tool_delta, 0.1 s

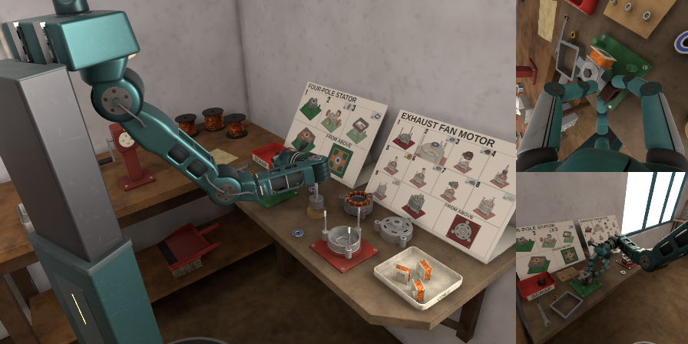R 7 651 1112, -35 74 57, 40 67 -63, 30, tips 0 -16 148, 23 13 152, -24 14 152. Base. Camera 732, -5 49 87, 100 9 0

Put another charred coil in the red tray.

R500500480500501501483t500503499i481489490m519489491 B500500500
